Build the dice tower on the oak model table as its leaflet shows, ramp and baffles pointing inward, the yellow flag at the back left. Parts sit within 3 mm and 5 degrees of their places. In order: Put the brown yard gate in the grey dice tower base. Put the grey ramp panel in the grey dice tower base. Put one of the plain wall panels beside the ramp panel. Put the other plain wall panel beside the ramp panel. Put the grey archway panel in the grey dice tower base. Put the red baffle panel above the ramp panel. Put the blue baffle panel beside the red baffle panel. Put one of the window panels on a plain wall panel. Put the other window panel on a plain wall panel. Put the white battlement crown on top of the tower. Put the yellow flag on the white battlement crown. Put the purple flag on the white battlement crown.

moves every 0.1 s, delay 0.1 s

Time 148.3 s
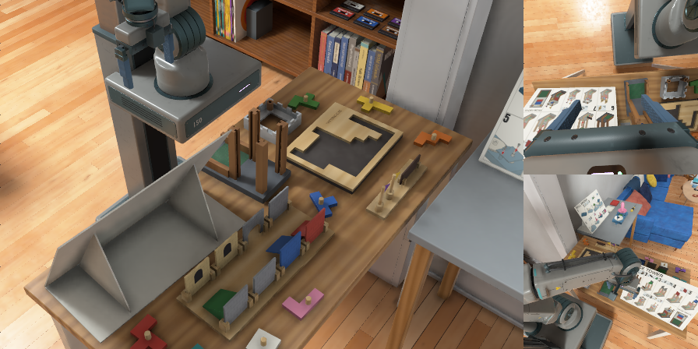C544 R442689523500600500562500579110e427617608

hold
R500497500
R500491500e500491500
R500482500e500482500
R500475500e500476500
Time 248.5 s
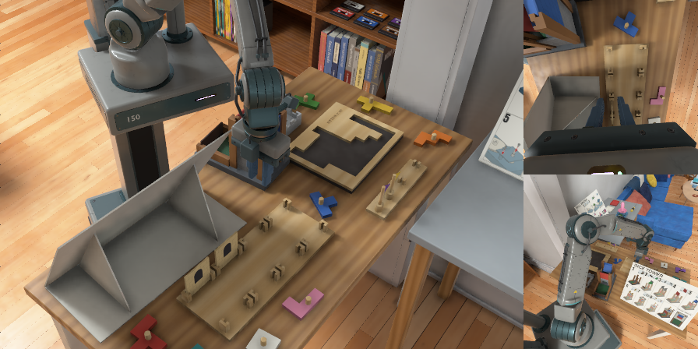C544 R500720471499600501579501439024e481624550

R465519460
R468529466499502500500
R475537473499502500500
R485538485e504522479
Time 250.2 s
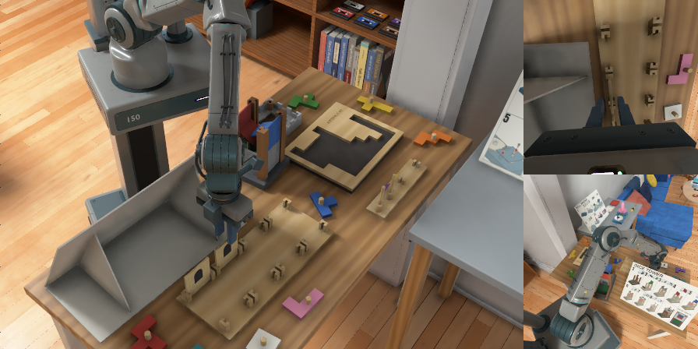C544 R484743453500600500577500436024e480639529

hold
R500502501
hold
hold
hold
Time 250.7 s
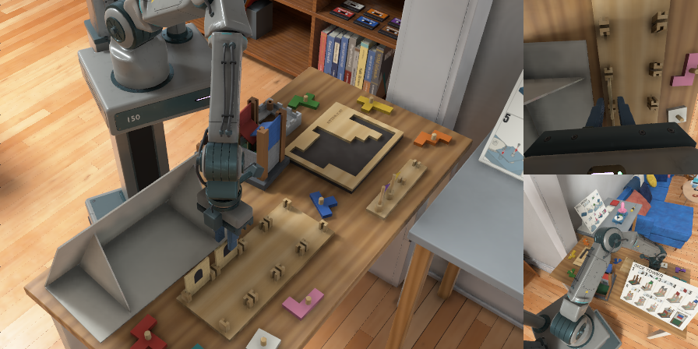C544 R484746453500600500577500436024e481641528

R499500500500500500476
hold
hold
hold
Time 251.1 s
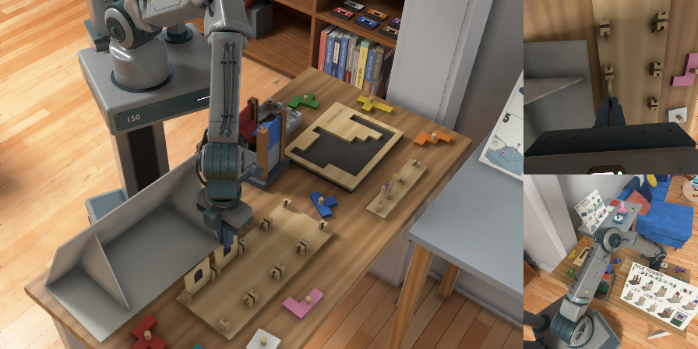C544 R484747453500600500577500436004e480640528

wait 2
R500486500
R501471500
R501455501500499500500
R502449504500498500500
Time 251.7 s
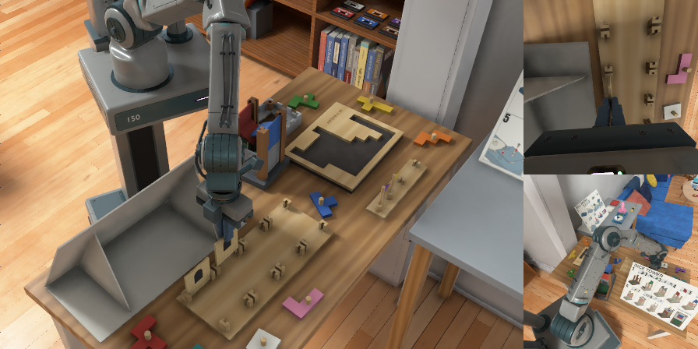C544 R485739453500600500577500436004e480638529

R505444508500494500500
R509445514500490500500e492474524
R513452520500485501500
R517462526500482501500
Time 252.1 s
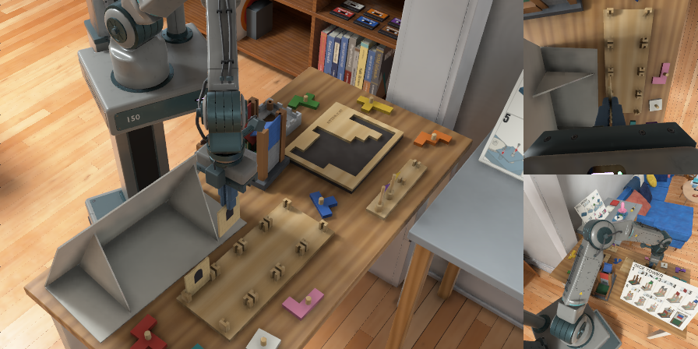C544 R487718457500600499583499444004e476627537

R518472528500480501500
R518480528500480500500
R517488528500480500500
R517492528499480500500
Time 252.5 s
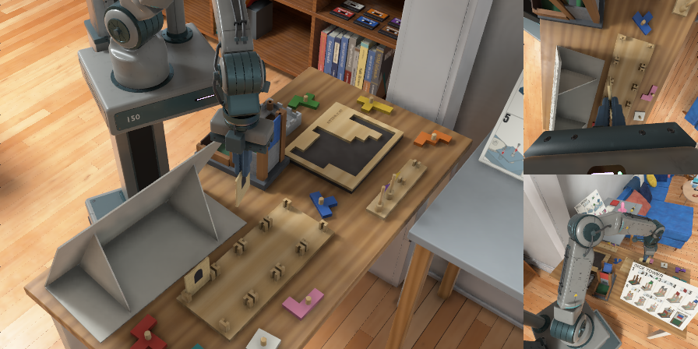C544 R494707468500600498595500469004e473619548

R516493530499480501500
R515493531499480501500
R513493532500480500500
R512493533500480500500
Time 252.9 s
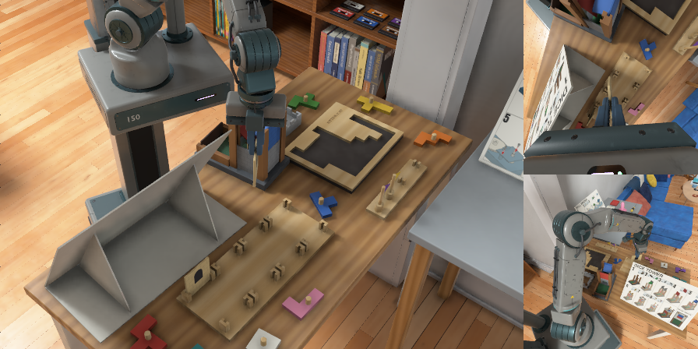C544 R500704480500600497600500497004e469613556

R509493534499480500500
R509494536499479500500
R506493538500479500500
R505493539500480500500
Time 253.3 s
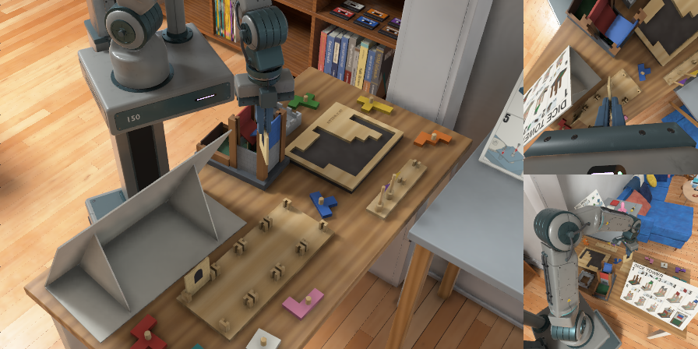C544 R504702494501600496597500525004e463607564

R503493540500480500500
R502493541499480499500
R501493542499480499500
R499493544500480500500
